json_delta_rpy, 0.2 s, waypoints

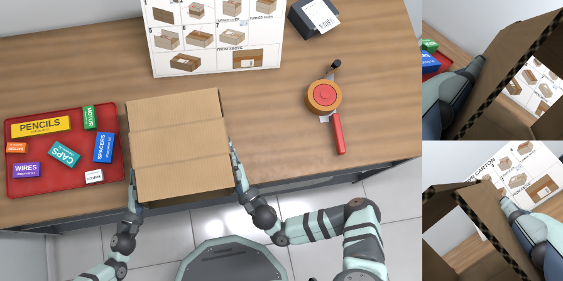R 445 4 111, 45 89 0, 89 -45 2, 26, tips 46 87 62, 22 121 81, 4 130 84, -15 123 81. L 441 173 87, 42 -91 -2, -91 -42 0, 26, tips 47 -88 61, 23 -122 79, 4 -131 83, -15 -123 80. Base. Camera 231 59 1222, 25 -5 -97, -18 -98 1

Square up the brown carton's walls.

{"right": {"position": {"x": -1.4, "y": 4.6, "z": -0.2}, "rotation": {"roll": 0.0, "pitch": 0.1, "yaw": 1.0}, "grip": 0.31, "thumb": {"thumb_x": 0.4, "thumb_y": -1.1, "thumb_z": 1.4}, "index": {"index_x": 0.4, "index_y": -1.2, "index_z": -0.1}, "middle": {"middle_x": -0.5, "middle_y": -1.5, "middle_z": 0.8}, "ring": {"ring_x": -0.1, "ring_y": -0.7, "ring_z": 0.8}}, "left": {"position": {"x": -1.0, "y": -5.4, "z": -0.7}, "rotation": {"roll": 0.0, "pitch": 0.1, "yaw": -1.2}, "grip": 0.30, "thumb": {"thumb_x": 0.0, "thumb_y": 1.0, "thumb_z": 2.1}, "index": {"index_x": 0.1, "index_y": 1.2, "index_z": 1.3}, "middle": {"middle_x": 0.2, "middle_y": 2.5, "middle_z": 3.0}, "ring": {"ring_x": -0.3, "ring_y": 2.1, "ring_z": 3.1}}, "base": {"forward": -0.1, "left": -0.2, "turn_left": 0.0}}
